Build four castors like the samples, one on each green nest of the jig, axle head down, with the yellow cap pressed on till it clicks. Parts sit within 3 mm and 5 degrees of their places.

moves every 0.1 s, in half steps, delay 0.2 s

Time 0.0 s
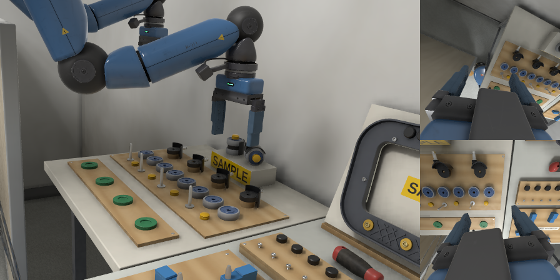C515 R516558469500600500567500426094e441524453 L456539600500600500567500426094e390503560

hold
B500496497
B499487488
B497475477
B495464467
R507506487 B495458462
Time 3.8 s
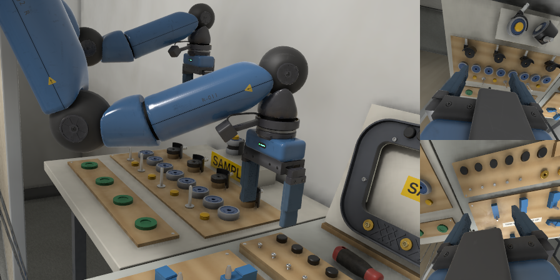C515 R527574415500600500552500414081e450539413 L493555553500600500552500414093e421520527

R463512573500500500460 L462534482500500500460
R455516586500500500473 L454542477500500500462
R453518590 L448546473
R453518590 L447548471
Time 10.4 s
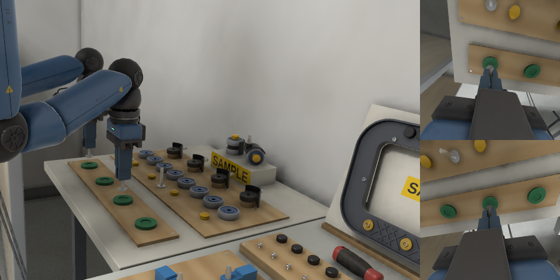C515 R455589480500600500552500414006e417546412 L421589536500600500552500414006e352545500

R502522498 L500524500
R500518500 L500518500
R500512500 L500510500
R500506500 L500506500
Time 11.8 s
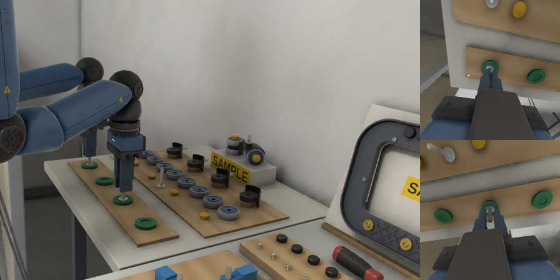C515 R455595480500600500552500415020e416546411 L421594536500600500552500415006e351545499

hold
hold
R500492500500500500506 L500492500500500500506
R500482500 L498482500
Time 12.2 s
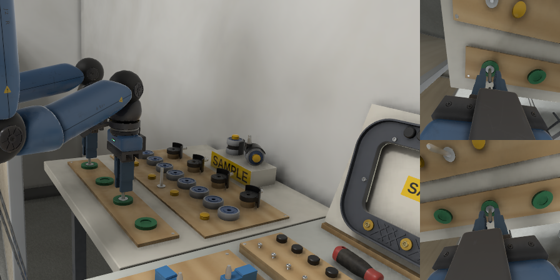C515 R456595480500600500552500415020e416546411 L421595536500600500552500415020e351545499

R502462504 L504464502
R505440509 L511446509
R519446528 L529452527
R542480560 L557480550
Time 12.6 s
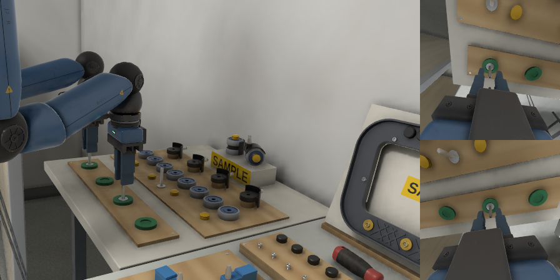C515 R456586481500600500552500415026e417546414 L422587537500600500552500415026e353546500

R558506582 L574504564
R562514586 L578510568
R555512576 L568508561
R542508560 L554506547
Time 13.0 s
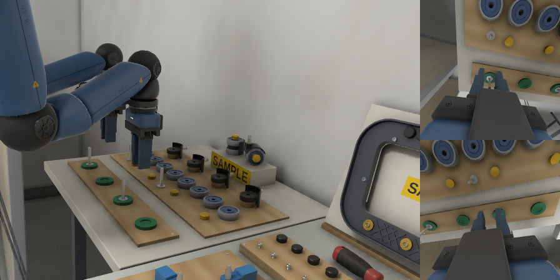C515 R467585497500600499552500415026e427544430 L437586549500600500552500415026e370545510

R528506543 L537502532
R518504526 L522500518
R511500515 L511500511
hold
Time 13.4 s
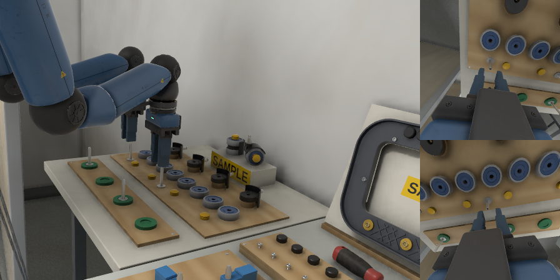C515 R474587507500600499552500415026e433540440 L446587557500600500552500415026e379543516

L502500500
hold
hold
hold
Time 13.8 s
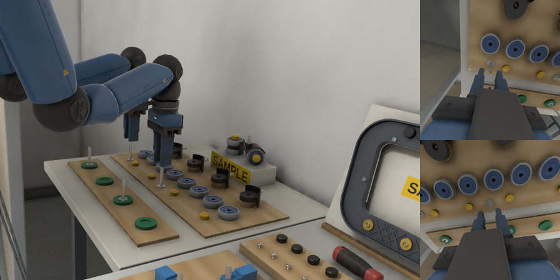C515 R475587508500600500552500415026e434540440 L447587558500600500552500415026e380543516

hold
hold
hold
L500498498
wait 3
R500508500 L500508500
R500518500 L500518500
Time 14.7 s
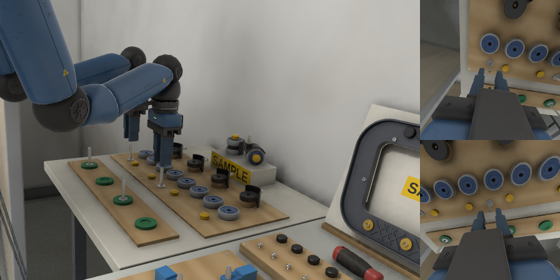C515 R475587508500600500552500415026e434540440 L447587557500600500552500415026e380543516

R500530500 L500530500
R500538500 L500538500
R500532500 L498532498
R500520500 L498520500
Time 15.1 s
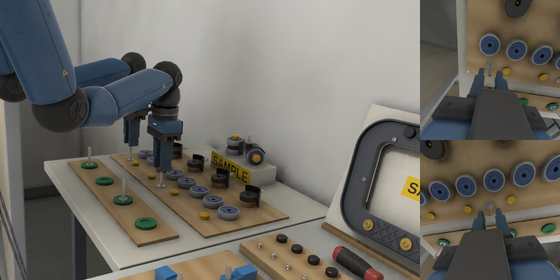C515 R475593508500600500552500415026e434540440 L447593557500600500552500415026e379543516

R498510500 L500510500
hold
hold
R500498500500500500474 L500498500500500500473
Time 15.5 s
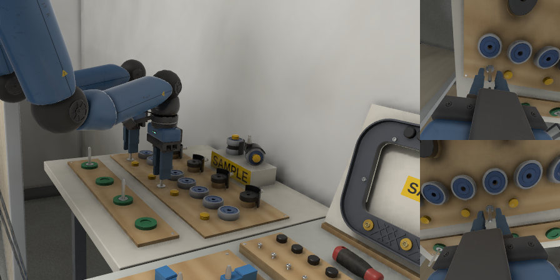C515 R475596508500600500552500415026e433540440 L447596557500600500552500415026e379543515

hold
L500500500
hold
hold
hold
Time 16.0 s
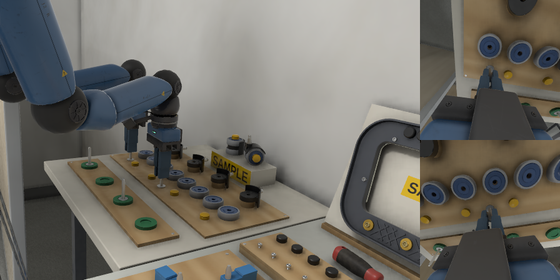C515 R475596508500600500552500415007e433540440 L447596557500600500552500415007e379543515

R500498500 L500498500
R500490500 L500490500
R500478496 L498480496
R498466478 L496468483
R496462455 L493462465
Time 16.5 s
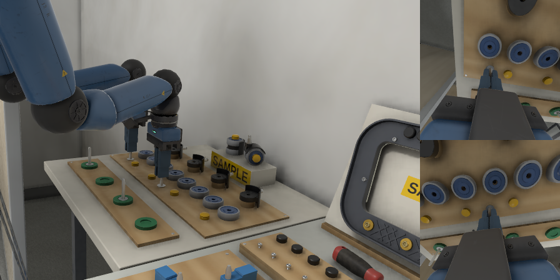C515 R475594508500600500552500415007e433540440 L447594557500600500552500415006e379543515

R497474429 L490472439
R495488409 L486486418
R494498399 L485496410
R496500399 L485500408
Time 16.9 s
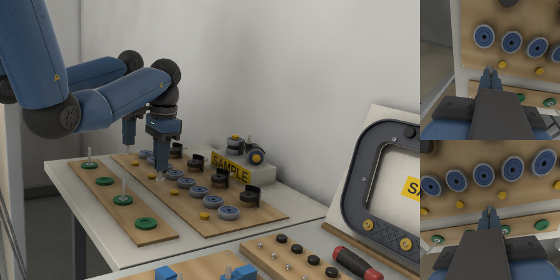C515 R474588496500600500552500415007e429543429 L445588548500600500553500415006e374545511

R496500401 L485500408
R496500403 L485500410
R495502407 L486500416
R496500415 L487500424
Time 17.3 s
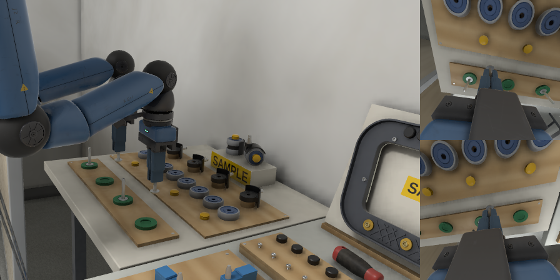C515 R473588474500600500552500415007e419546415 L442588527500600501552501415006e365546505

R497500429 L488500437
R498500443 L493500451
R498500462 L495500467
R500500480 L498500482
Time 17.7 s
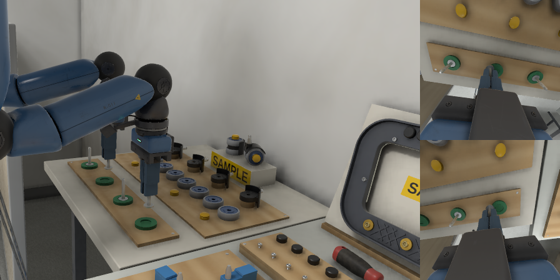C515 R472588457500600500552500415007e411546407 L439588512500600501552501415006e361546504

R501500492 L499500492
R500500498
hold
hold
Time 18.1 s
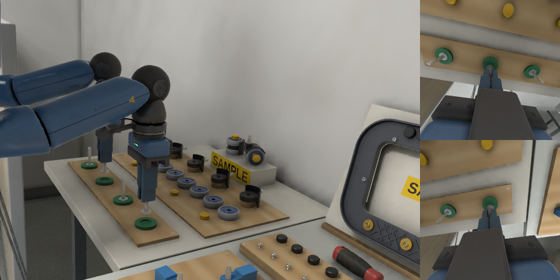C515 R472588452500600500552500415007e409545406 L438588508500600500553500415006e360546504

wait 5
R500508500 L500508500
R500516500 L500516500
R500522500 L500522502
R500522500 L500522502
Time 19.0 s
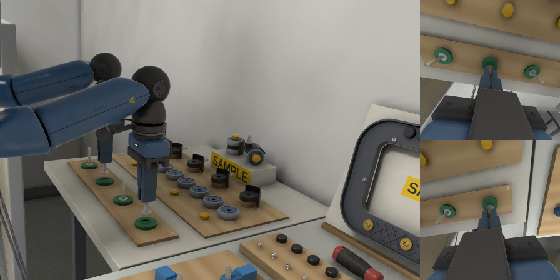C515 R472589452500600500552500415007e409545406 L438589508500600500552500415006e360546504

R500518500 L500518500
R500512500 L500512500
L500506500
L500502500
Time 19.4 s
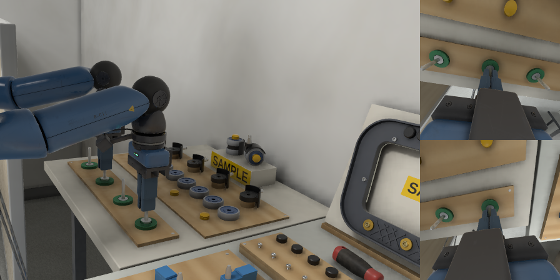C515 R472594453500600500552500415007e408545406 L438594508500600500552500415006e359546504

hold
hold
R500500500500500500514 L500500500500500500514
hold
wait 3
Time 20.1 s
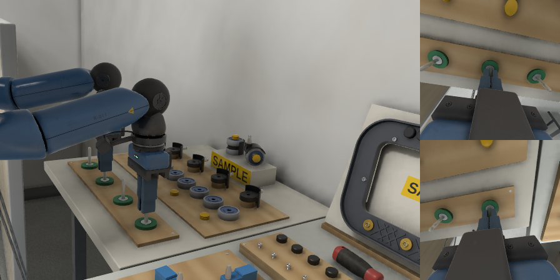C515 R472594452500600500552500415007e408545406 L438594508500600500552500415010e359546504

hold
R498494500500500500540 L500494500500500500540
R498484500500500500540 L500484500500500500540
R500470500500500500528 L502470502500502500528
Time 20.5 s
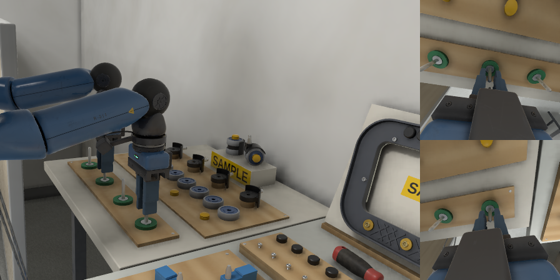C515 R472594452500600500552500415035e408545406 L438594508500600500552500415034e359546504

R502452502 L506456505500504500500
R509454513500492500500 L515458514500512500500
R521476532500480500500 L528476525500524500500
R528496543500470500500 L535494534500532500500
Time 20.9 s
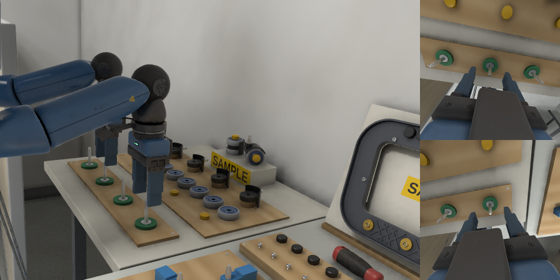C515 R473585454500600500554500416063e411546407 L440586510500600500548500413062e363546504

R532504547500466500500 L537502536500534500500
R532508547500466500500 L535506536500534500500
R530508547500468500500 L535508534500534500500
R528508547500468500500 L535508532500536500500
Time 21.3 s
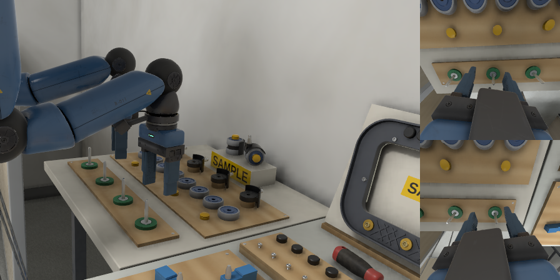C515 R480586464500600500573500432063e419546414 L448586517500600500525500403062e371545506

R530508547502466500500 L535508534502536500500
R530508547502466500500 L535508534502534500500
R530508547500468500500 L535508534500534498500
R530508547500468500500 L535508534500534498500
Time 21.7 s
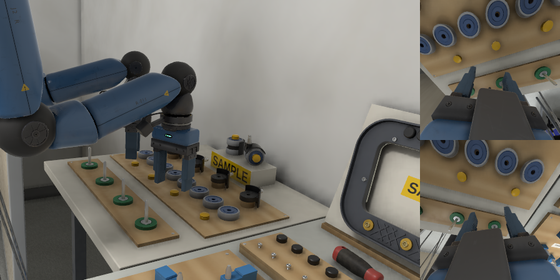C515 R486588474500600500588500452063e428545422 L456588524499600500498500400062e379544508

R530508547500466500500 L535508534500534500500
R530508547500466500500 L535506534500534500500
R530508547502468498500 L535506534500534500500
R530508545502468498500 L535508534500534500500
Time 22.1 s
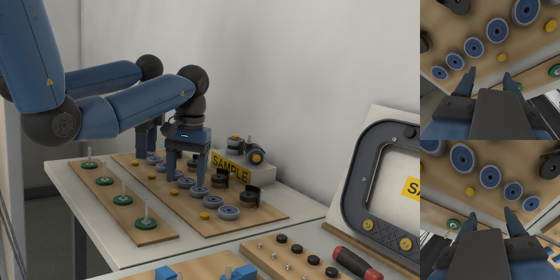C515 R493590484499600499597500476063e436542430 L463590532500600500472500404062e387542511

R528506543500470500500 L535508534500534498500
R523504536500476500500 L529506529500528498500
R514504523500484500500 L520504520502520500500
R507502513502490500500 L511502509502512500500
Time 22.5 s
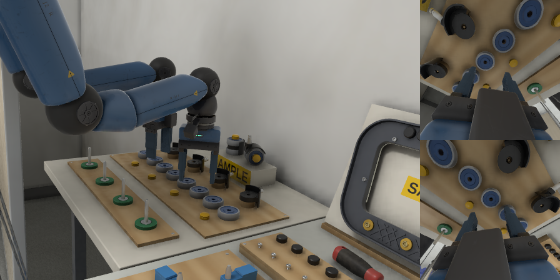C515 R499591494500600499600500498063e442538438 L471591539500600499450499414062e395539515

L504498502
L498498500
hold
hold
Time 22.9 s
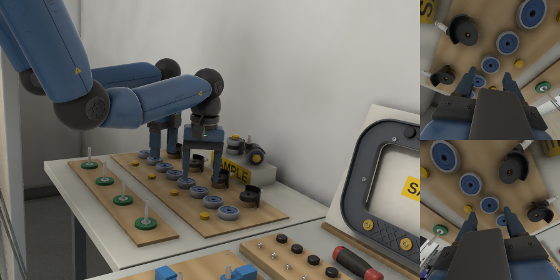C515 R500592495500600500600500503063e443538439 L472592540500600500445500417062e396538516

hold
R500508500 L500510500
R500520498 L498520500
R500534498 L498534500
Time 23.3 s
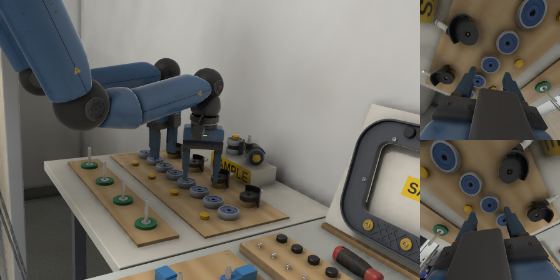C515 R500593495500600500600500503063e443538439 L472593541500600500445500416062e396538516

R500544500 L498544500
R500538500 L500538500
R500524500 L500526500
R500510500 L500512500
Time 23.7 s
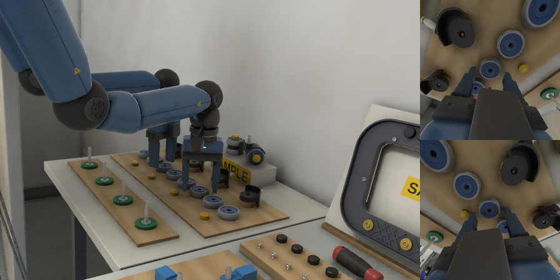C515 R500601495499600500600501503063e443538439 L472601540500600500445500416062e396538516

R498502500
hold
R500500500500500498460 L500498500500500500460
R500500500500500500460 L500498500500500500460
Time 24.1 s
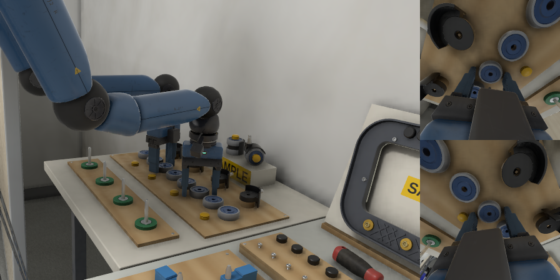C515 R499602495500600500600500503063e443538439 L472602541500600500445500416062e396538516

R500498500500500500460 L500500500500500500460
R500498500
R500500500500500500460 L500500500500500500460
R500500500500500500490 L500498500500500500490
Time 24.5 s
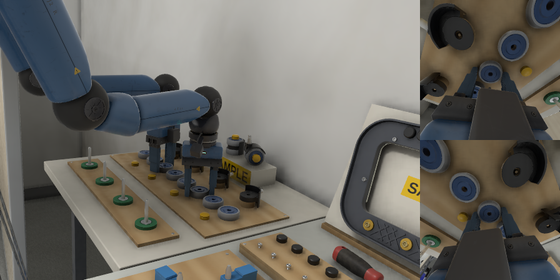C515 R500602495500600500600500503049e443538439 L472602541500600500445500416049e396538516

R500498500500500500490 L500496500500500500490
R500488500500500500490 L500486500500500500490
R498474500 L498474500
R496456498 L496452500
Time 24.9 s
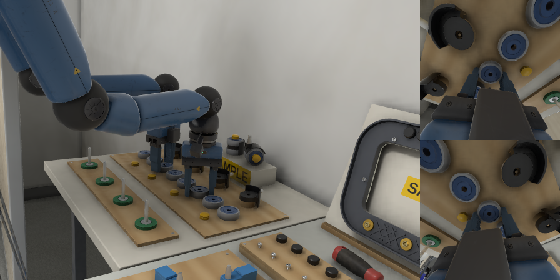C515 R500601495500600500600500503049e443538439 L472601541500600500445500416049e396538516

R492440497500502500500 L490436497500498500500
R482440494498508500500 L476440496500488500500
R469452489498518500500 L462454496500478500500
R459468486500526500500 L452468495500470500500
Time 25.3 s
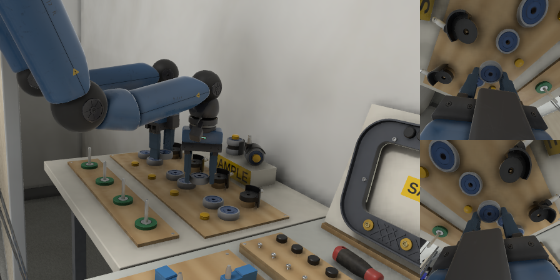C515 R498590495500600500600500500049e442539438 L470589540500600500448500414049e394539515

R453478483500532502500 L446480493500466500500
R450486481500534502500 L442490492500464502500
R448494481500534500500 L440496492498464502500
R448498481500534500500 L442498494500464500500
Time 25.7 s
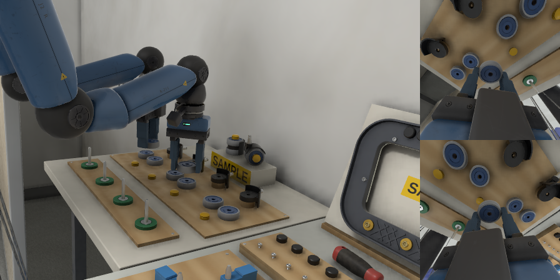C515 R488584491500600500597500477049e435541433 L458584539500600500471500404049e384542513

R447498483500534500500 L442500494500462500500
R448500481500536502500 L442500492500462500500
R448500481500536502500 L440500492500464500500
R448500481500534500500 L440500492500464502500
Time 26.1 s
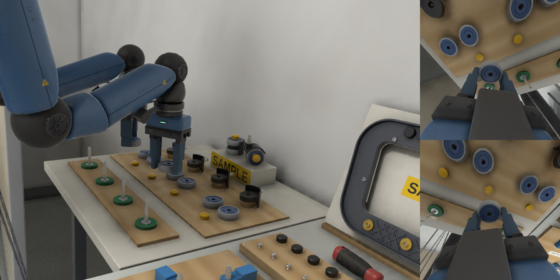C515 R476584487500600500588500452049e428544426 L445584537500600500500500400049e373545509

R447500483500534500500 L442500492500464502500
R448500481500534500500 L442500494500464500500
R448500481500534500500 L442500494500464500500
R449500483500534502500 L442500492500464500500
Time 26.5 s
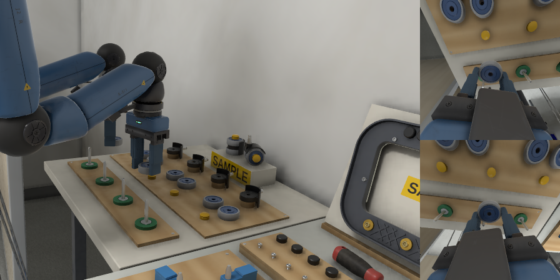C515 R465584483501600500572500431049e421546419 L432584536500600500527500404049e361546505

R453500483500530502500 L446500493500468500500
R465500487500522500500 L460500496500476500500
R479500492500514500500 L474500497500484502500
R490500497500508500500 L488498499500492502500
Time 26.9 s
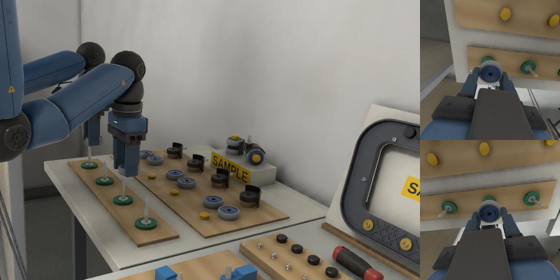C515 R455584479500600500555500417049e417546412 L421584535501600500549500413049e352545500

hold
hold
hold
hold
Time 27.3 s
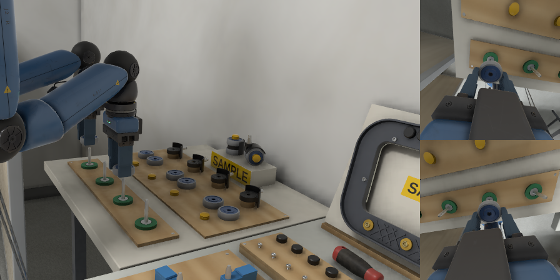C515 R454584479500600500552500415049e416546411 L420584535500600500552500415049e351545499

R500508500 L498510500
R500518498 L498520500
R500526498 L498526500
R500532500 L500530500
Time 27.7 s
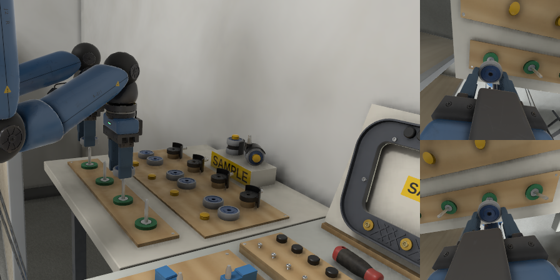C515 R454586479500600500552500415049e416546411 L419586535499600500552500415049e350545499

R498544500 L500544500
R498554500 L500554500
R500546500 L500546500
R500530500500500500510 L500530500500500498510
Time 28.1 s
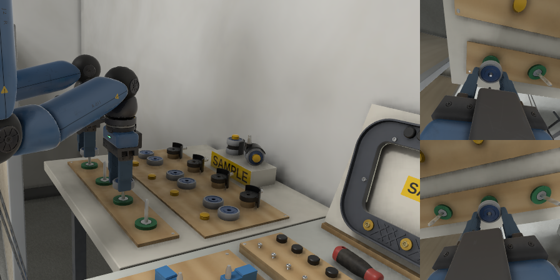C515 R453596479500600500552500415049e415546409 L419596535499600500552500415049e349545498

R500514500 L500514500
hold
hold
R500496500500500500504 L500498500500500500503
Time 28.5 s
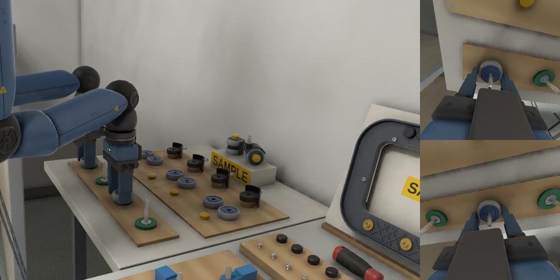C515 R453600479500600500552500415059e415546409 L419600535500600500552500415059e348545498

R500486500 L500490500
R502474500 L502476500
R514456501500504500500 L510458503500498500500
R530444503500510500500 L522446506500494500500
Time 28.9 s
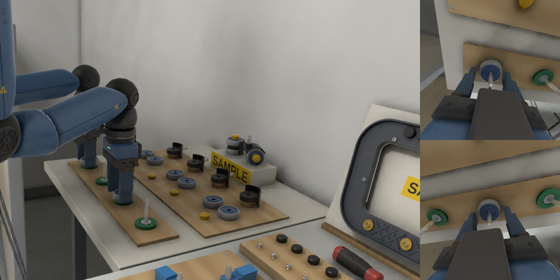C515 R454597479500600500552500415063e415546409 L419598535500600500552500415062e349545498

R558454506500520500500 L545454516500484500500
R580474508500530500500 L570470527500474500500
R590494509500534502500 L581490530500468502500
R594506509500536500500 L583504530500466502500
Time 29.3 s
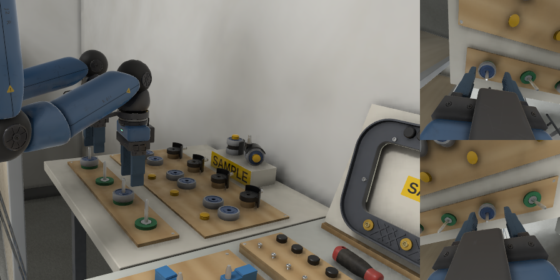C515 R465588480500600500539500408063e420546416 L429588538501600500562500421062e359546503

R592510509500536498500 L583508530500466500500
R590508507500536498500 L581508530500468498500
R590508507500536500500 L579508530500468498500
R588510509500534500500 L576510528500470500500
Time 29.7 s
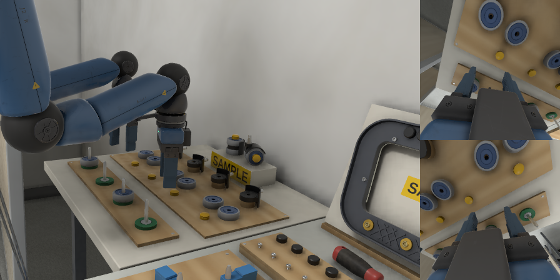C515 R486589482500600500512500401063e430544426 L447590545500600500580500440062e376544511

R576508507500530498500 L564508524500474500500
R562506506500524498500 L550506519500480498500
R542504504500516498500 L533502511500486498500
R522500502500510500500 L520500506500492498500
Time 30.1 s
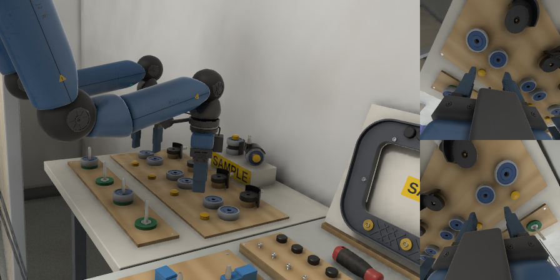C515 R503592483500600500489500401063e441540432 L462592550499600500590500457062e389540517

R508498499 L508500503
hold
R500500500
hold
